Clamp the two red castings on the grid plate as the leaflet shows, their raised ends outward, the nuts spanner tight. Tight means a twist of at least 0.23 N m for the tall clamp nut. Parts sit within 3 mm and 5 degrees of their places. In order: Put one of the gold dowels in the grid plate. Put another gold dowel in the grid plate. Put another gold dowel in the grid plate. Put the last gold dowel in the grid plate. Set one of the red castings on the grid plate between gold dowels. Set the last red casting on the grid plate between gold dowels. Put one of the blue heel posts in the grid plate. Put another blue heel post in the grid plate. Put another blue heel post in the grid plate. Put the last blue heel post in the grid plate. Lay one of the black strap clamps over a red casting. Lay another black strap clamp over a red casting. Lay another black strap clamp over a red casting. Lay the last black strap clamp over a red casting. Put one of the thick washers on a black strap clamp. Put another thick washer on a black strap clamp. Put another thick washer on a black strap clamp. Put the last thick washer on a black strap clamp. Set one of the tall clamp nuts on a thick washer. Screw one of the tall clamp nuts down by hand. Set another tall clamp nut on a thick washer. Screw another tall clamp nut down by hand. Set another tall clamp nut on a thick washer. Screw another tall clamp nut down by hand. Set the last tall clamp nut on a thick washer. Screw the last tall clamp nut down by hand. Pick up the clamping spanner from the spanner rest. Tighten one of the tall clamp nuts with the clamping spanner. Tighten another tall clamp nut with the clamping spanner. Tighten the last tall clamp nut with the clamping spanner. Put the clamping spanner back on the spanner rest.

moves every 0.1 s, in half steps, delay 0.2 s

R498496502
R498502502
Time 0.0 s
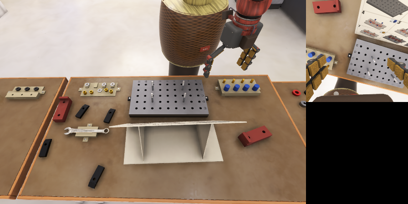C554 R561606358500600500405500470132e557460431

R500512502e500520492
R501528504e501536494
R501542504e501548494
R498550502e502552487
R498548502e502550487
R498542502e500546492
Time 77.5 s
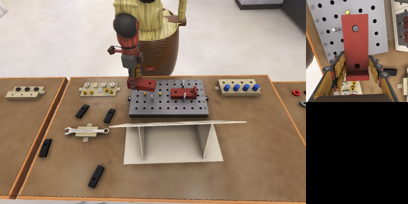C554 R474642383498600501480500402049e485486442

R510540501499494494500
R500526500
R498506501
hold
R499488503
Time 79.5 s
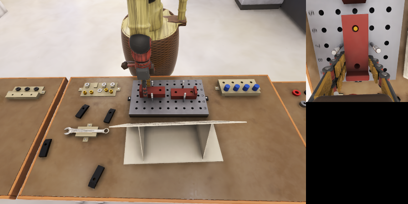C554 R486660384501600500497500400049e487495429

R499498503
R499498503
R498498501
R499500503
R499498503
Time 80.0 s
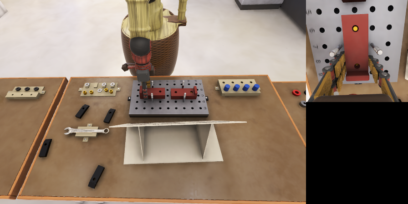C554 R486663384501600500497500400049e487497427

hold
hold
hold
hold
R497494502
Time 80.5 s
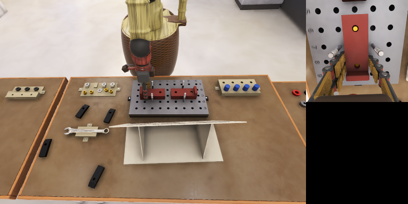C554 R486664384501600500497500400049e487498426

R497496502
hold
hold
hold
hold
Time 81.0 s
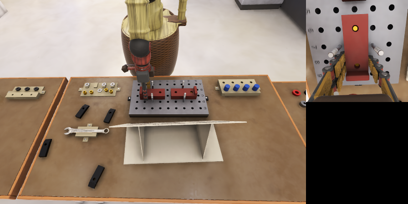C554 R486664384501600500497500400049e487498426

R498488501501500497500
hold
hold
hold
hold
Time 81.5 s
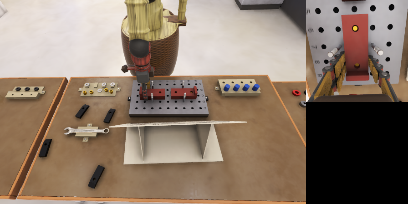C554 R486664384502600501497501400049e487498426

R499498503498500501512
hold
hold
hold
hold
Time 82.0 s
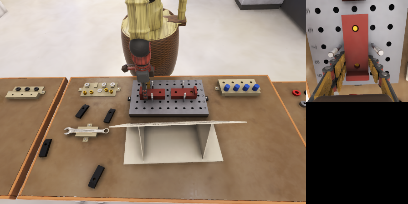C554 R486664384501600500497500400049e487498426

hold
hold
hold
R497486502
R497468502
R499440503500502500474
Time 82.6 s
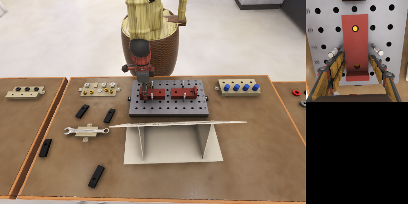C554 R486664384501600500497500400061e487498426

R503416505
R526412505501504502500
R562430508501510502500
R592456506500514500500
R606478507502514499500
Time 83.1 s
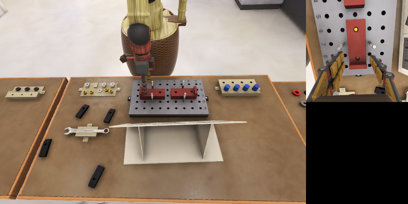C554 R487649384501600500495500400061e489489438

R609492508501514497500
R610498510501516497500
R610498510501516497500
R610496510501514497500
R610496510501514497500
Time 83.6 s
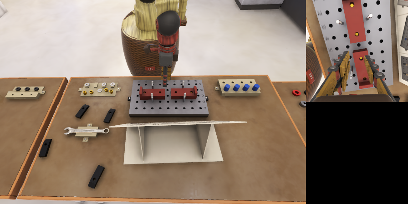C554 R513643386499600500482500402035e500486443

R610498510500516496500
R610498510500516496500
R608498511501516497500
R610496510501514497500
R610498510501514497500
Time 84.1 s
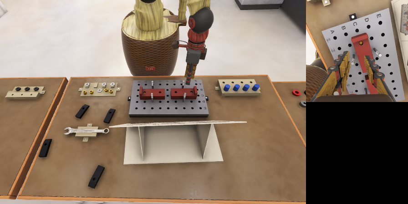C554 R539643388499600500471500404035e512488442

R610498510501516497500
R610498510501516497500
R610500510501514497500
R606504510501514497500
R591514509501514497500
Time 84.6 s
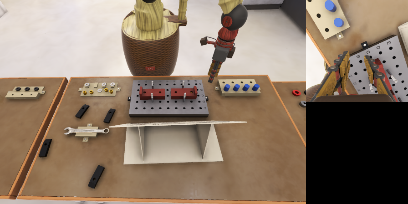C554 R570643391499600500457500410035e526492441

R573524506500512496500
R547530505501508497500
R524530505
R506522503
R501510502
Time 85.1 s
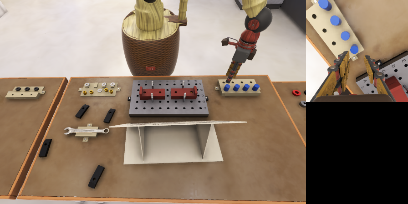C554 R591648392499600501447500415035e539499439

hold
R499496503499500498500
hold
hold
R499510503
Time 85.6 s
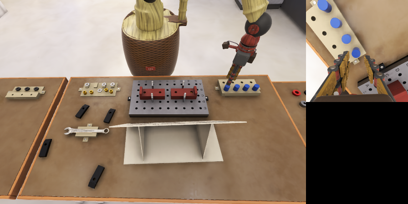C554 R592651392500600501447501415035e541501438

R499524503
R499538503
R501542502
R500542504
R499534503
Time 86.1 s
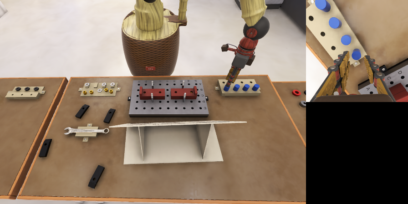C554 R593656392500600501447501415035e543503436

R499524503
R497514502
R498506501
hold
hold
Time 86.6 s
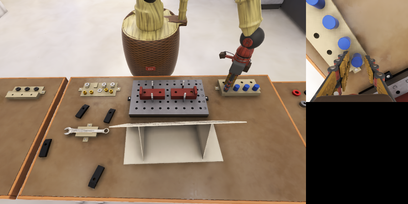C554 R593665393500600501447501415035e546509433

R498496504
hold
hold
R498494501
R499492503
hold
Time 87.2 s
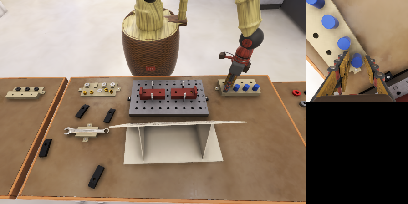C554 R593665393500600500447501415035e547509433

hold
R497496502
hold
R498496501500500500484
hold
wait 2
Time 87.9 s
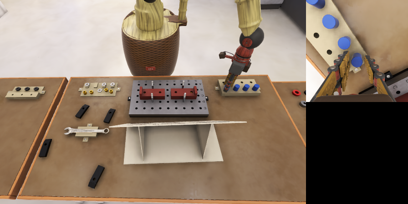C554 R593665393500600501447501415035e546509433

hold
hold
hold
hold
hold
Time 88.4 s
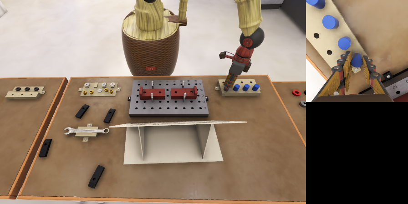C554 R593665393500600501447501415025e546509433

R497496502500500500494
hold
hold
hold
hold
hold
